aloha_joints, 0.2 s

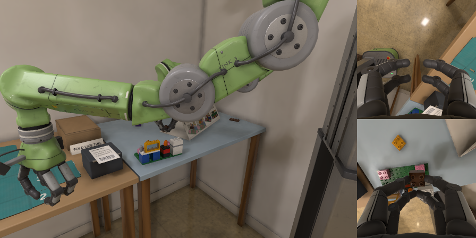R joints -5 -4 38 64 138 122 -85, 497 -164 111, -1 -1 -100, -68 -74 1, 25, tips 18 -18 146, 18 23 146, -18 4 145, -18 -5 145. L joints 20 15 28 52 140 117 -62, 542 366 123, -1 0 -100, 100 -4 -1, 23, tips 19 19 130, 18 -20 130, -18 -19 131, -18 19 131. Torso joints 839. Base. Camera 126 629 467, 35 -88 -34, -92 -38 3
[0.349, 0.258, 0.497, 0.903, 2.451, 2.049, -1.074, 0.18, 0.019, 0.019, 0.130, 0.018, -0.020, 0.130, -0.018, -0.019, 0.131, -0.018, 0.019, 0.131, -0.085, -0.073, 0.664, 1.116, 2.402, 2.128, -1.479, 0.20, 0.018, -0.018, 0.146, 0.018, 0.023, 0.146, -0.018, 0.004, 0.145, -0.018, -0.005, 0.145, 0.839, 0.000, 0.000, 0.000]

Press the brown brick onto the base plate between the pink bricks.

[0.350, 0.258, 0.497, 0.903, 2.451, 2.050, -1.075, 0.18, 0.019, 0.019, 0.130, 0.018, -0.019, 0.130, -0.018, -0.019, 0.130, -0.018, 0.019, 0.130, -0.161, 0.044, 0.584, 1.029, 2.458, 2.040, -1.447, 0.08, 0.018, 0.009, 0.132, 0.018, -0.017, 0.125, -0.018, -0.031, 0.119, -0.018, 0.030, 0.120, 0.839, 0.000, 0.000, 0.000]
